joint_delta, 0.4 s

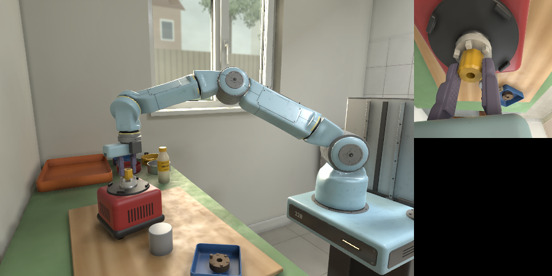R joints 36 56 28 56 -49 87 -146, 668 -275 1039, 0 0 -100, -95 -31 0, 27. Torso joints 579. Base. Camera 787 510 1277, -43 -88 -18, -90 44 -1

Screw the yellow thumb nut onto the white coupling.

R487489471517532479780474 T501 B500500500
